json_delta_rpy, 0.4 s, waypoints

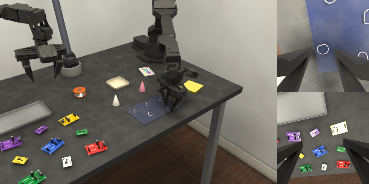R 353 -199 193, -3 -7 -100, 3 100 -7, 66. L 512 210 24, 1 0 -100, -100 8 -1, 37. Camera 1190 -355 625, -72 45 -53, 53 85 0

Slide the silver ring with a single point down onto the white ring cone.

{"left": {"position": {"x": 0.1, "y": 0.0, "z": -8.3}, "rotation": {"roll": 0.0, "pitch": 0.0, "yaw": 0.1}}}
